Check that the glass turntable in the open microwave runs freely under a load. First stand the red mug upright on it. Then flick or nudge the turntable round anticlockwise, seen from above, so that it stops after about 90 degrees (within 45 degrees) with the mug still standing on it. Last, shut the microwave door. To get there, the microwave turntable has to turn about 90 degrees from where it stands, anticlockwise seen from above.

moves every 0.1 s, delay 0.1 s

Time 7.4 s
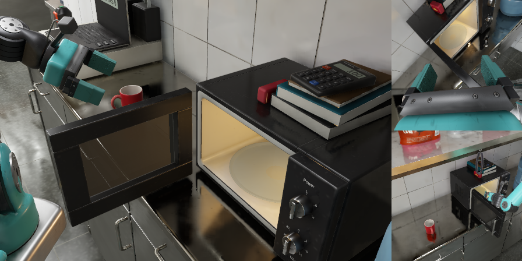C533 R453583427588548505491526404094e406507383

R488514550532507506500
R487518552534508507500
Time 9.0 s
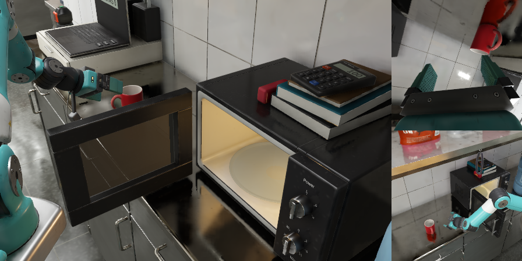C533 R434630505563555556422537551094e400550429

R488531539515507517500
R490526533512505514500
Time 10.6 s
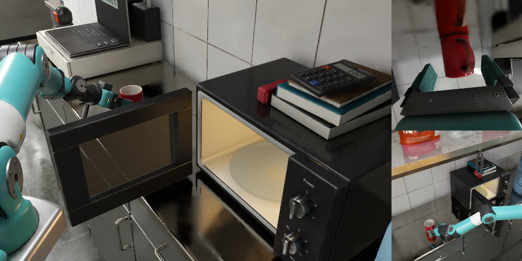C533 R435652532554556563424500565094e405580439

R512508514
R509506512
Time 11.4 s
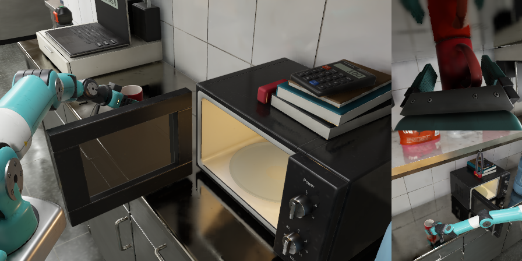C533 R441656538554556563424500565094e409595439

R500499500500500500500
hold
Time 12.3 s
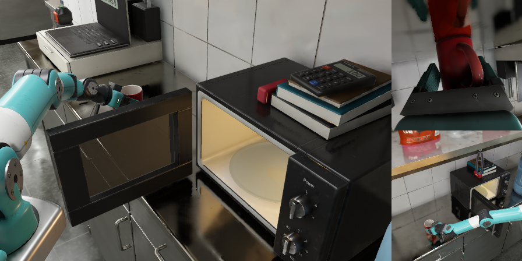C533 R441656538554556563424500565076e409595439

R500489500
R501477499
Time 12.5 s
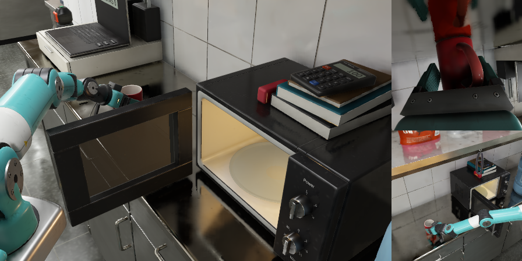C533 R441655538554556563424500565076e409594439

R502469496
R504462490500501500500
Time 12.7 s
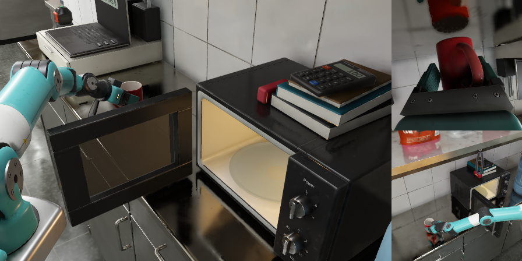C533 R441650538554556563424500565076e409590440

R507461483500502500500
R510459475500502500500
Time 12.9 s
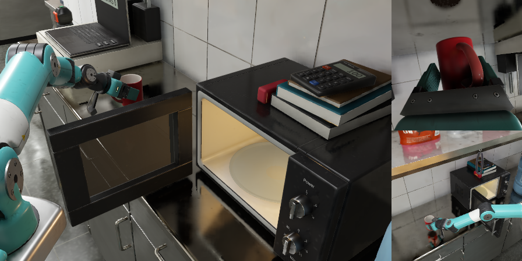C533 R442640534554556562425500566076e410574438

R513459470500503500500
R514457468
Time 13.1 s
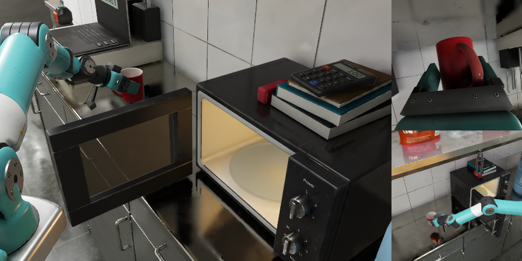C533 R445632528555557561426500567076e411561435

R513460470500503499500
R512463472
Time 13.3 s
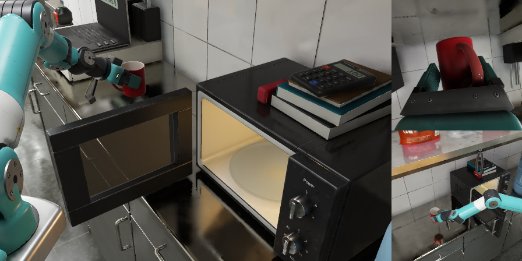C533 R447626523556557561426500568076e412556433

R509470477500502500500
R507479484500502500500
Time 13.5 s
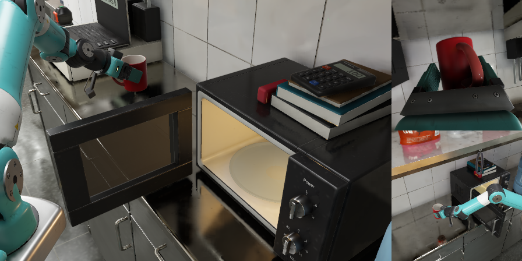C533 R449618517557556560427500569076e413547429

R504487491
R502494497
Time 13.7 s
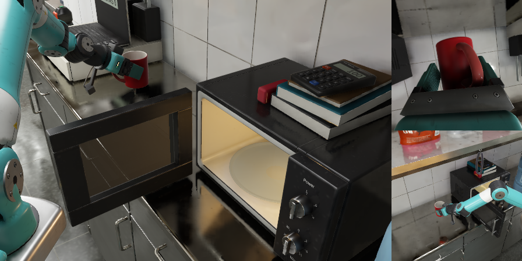C533 R450615514558557559428500570076e413541426

R501497499
hold
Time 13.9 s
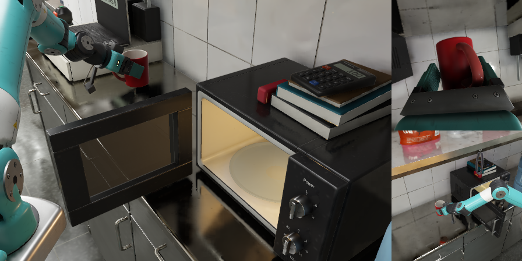C533 R451614514558557559429500570076e414540425

hold
R501496495
R504493489501501500500
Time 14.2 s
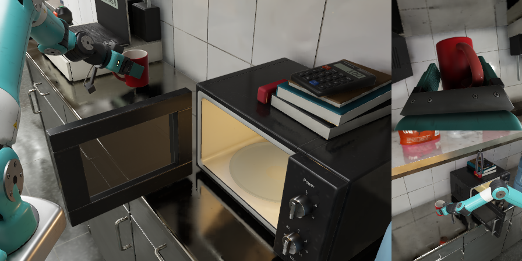C533 R451614514558557559429500570076e414539425

R508486478
R511481469500502500500
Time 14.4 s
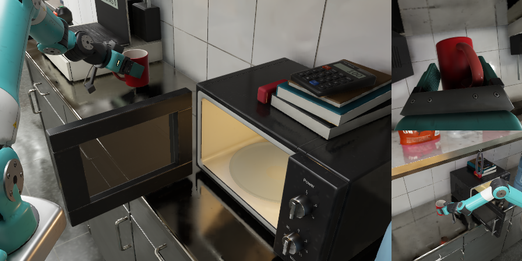C533 R452612512558556559429500570076e414538424

R514474460500503499500
R516472455500503500500
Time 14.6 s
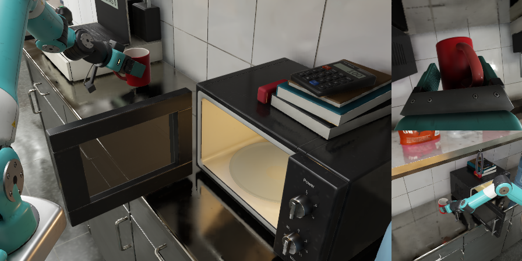C533 R454609506559556558429500571076e415532420

R517471452500503500500
R517470451500503500500
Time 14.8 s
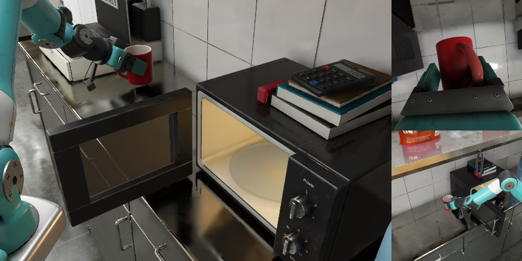C533 R457603496560556557431500572076e416525413

R517470452500503499500
R517470452500504499500
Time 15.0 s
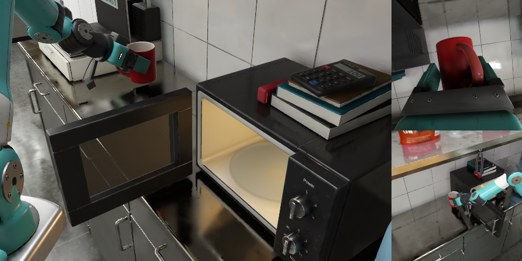C533 R460597486561556556432500574076e418518404

R517471452500504500500
R518472452500503500500
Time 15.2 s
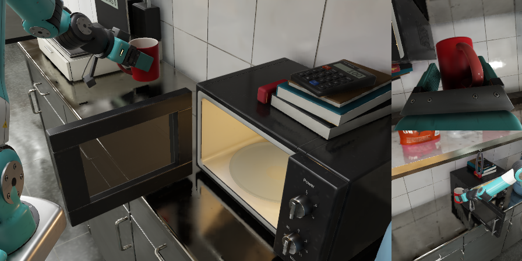C533 R464590473563556554435500576076e420509390

R521475451500503500500
R524479449500503500500
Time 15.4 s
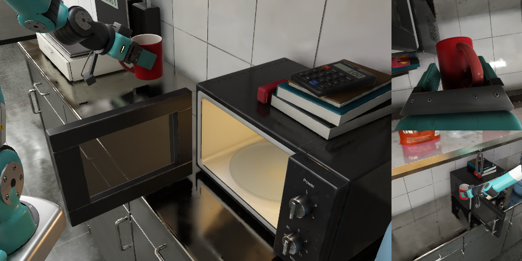C533 R467585466563556553436500577076e420507385

R528487450500503500500
R531493452500503499500
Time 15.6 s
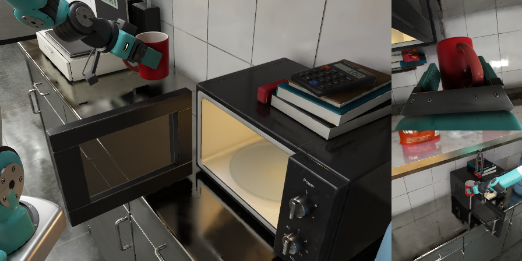C533 R472581455564556552437500578076e421504375

R535499453500503499500
R537504454
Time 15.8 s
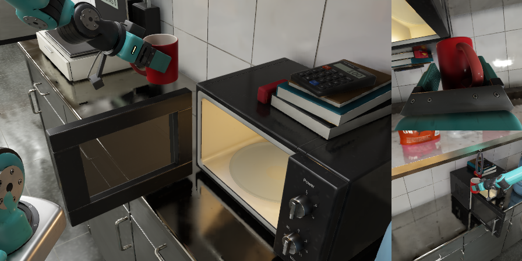C533 R480579443566556551439500579076e422502364

R537510455500502500500
R536515457501503500500
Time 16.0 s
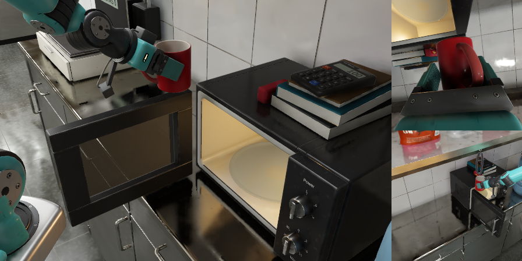C533 R486580436566556550440500580076e422501362

R534523462
R532532465500502500500
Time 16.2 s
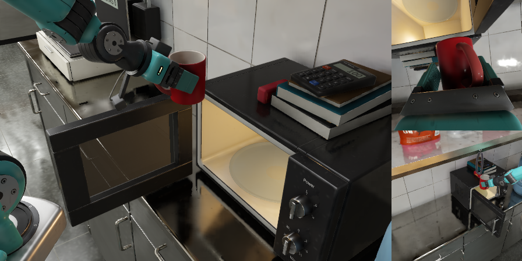C533 R493583427567556549441499581076e424501360

R527541470
R521546477500502500500
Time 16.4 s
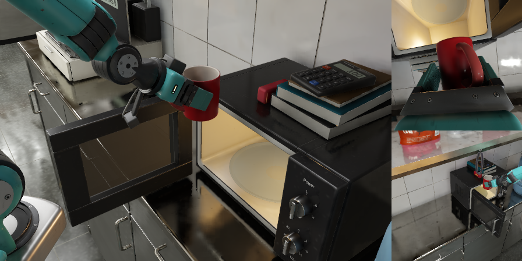C533 R500590419568556548442499582076e429502363

R517552483
R512553488
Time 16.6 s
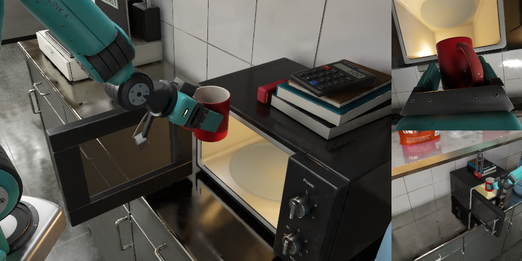C533 R505600414568556548443499582076e439505368

R510555490
R509555491
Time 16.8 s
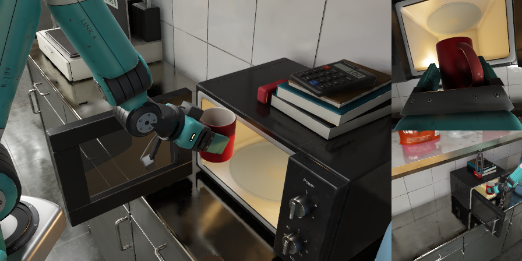C533 R508611411568556547444499583076e452510373

R508549492500501499500
R507542493
